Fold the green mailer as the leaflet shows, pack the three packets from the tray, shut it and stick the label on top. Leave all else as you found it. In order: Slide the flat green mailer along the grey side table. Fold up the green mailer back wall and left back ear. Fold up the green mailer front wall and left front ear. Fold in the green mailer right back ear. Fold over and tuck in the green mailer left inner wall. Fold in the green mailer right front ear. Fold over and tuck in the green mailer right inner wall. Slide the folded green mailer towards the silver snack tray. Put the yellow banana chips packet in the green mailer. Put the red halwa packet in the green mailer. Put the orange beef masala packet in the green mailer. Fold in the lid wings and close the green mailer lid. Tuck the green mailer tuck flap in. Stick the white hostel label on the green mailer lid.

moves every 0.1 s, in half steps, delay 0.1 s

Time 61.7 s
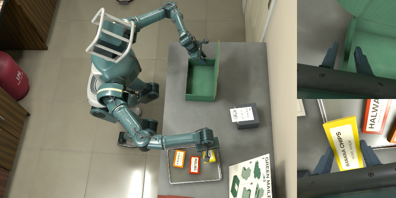C563 R521925385506600500402506480056e444883384 L526930524548588494489499401036e480900597

R483482602500438504500 L479436532484480521500
R483482602500438504500e505484508 L486450551473468536500e485482531
R483482602500440504500 L491464565464458547500e475492542
R483484602500440504500 L496476575458454554500
R485486602500438502500 L498480574458454554500
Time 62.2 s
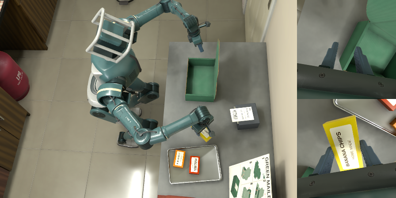C563 R516921412503600501428503431056e445880385 L522916536524596482518478404036e476895603

R485488602500438502500 L504480574458454554500
R485488602498440504500 L512476569458454552500
R489488601498440504500 L531470554460454552500
R493492603498442502500 L549462534460454554500
R502494600500462502500e545484552 L561460513460454554500
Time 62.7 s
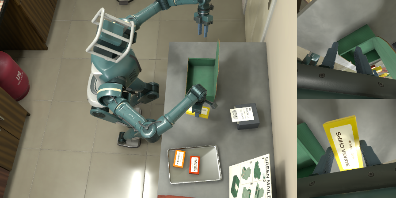C563 R512918439500600500477500403056e453877392 L527909553492586449569468435036e471897611

R511496601e545480560 L566462498460454552500
R519498601500498500500 L562468477460452552500
R521500601 L557476459460454550500
R521502601 L545486442467462541500
R520510599 L530496431476472530500
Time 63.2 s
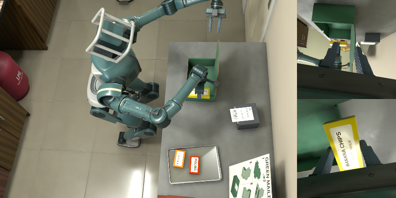C563 R516917466499600499488499401056e465874409 L542901548486555418597492479036e479896598

R517538579 L512500423487484515500
R513570555 L499504422
R506592526 L491504420500500500500e503512488
R501594508 L489504421e505506486
R498574500 L489504423
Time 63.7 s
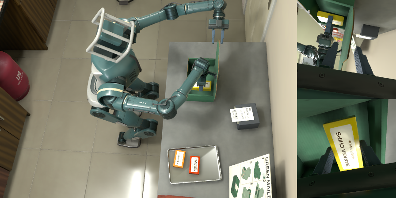C563 R519933481499600499488499401056e473879423 L544901528489547412599501488036e481901593

R500544500 L492504426
R500520498 L494504454
L499502484
L500500500
hold
R500502500500500500516 L500500500500500500464
